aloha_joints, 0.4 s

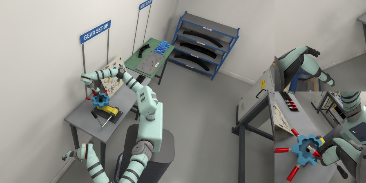R joints 109 56 -90 71 -120 148 -18, 520 -249 227, 21 -12 -97, -98 1 -21, 13, tips 13 29 104, 17 54 104, 4 54 105. L joints 54 91 -22 119 108 -95 73, 478 334 245, 0 0 -100, -100 0 0, 81, tips 13 10 103, 18 -89 104, 3 -89 105. Torso joints 229. Base. Camera 198 738 1301, -2 -72 -69, -98 -12 15
[0.946, 1.592, -0.382, 2.072, 1.888, -1.659, 1.281, 1.00, 0.013, 0.010, 0.103, 0.018, -0.089, 0.104, 0.003, -0.089, 0.105, 1.908, 0.976, -1.563, 1.244, -2.087, 2.591, -0.318, 0.16, 0.013, 0.029, 0.104, 0.017, 0.054, 0.104, 0.004, 0.054, 0.105, 0.229, 0.000, 0.000, 0.000]

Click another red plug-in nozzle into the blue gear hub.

[0.946, 1.597, -0.379, 2.073, 1.894, -1.658, 1.280, 1.00, 0.013, 0.010, 0.103, 0.018, -0.089, 0.104, 0.003, -0.089, 0.105, 1.658, 0.762, -1.219, 1.089, -2.074, 2.365, 0.319, 0.00, 0.013, 0.050, 0.095, 0.017, 0.042, 0.100, 0.004, 0.044, 0.101, 0.228, 0.000, 0.000, 0.000]
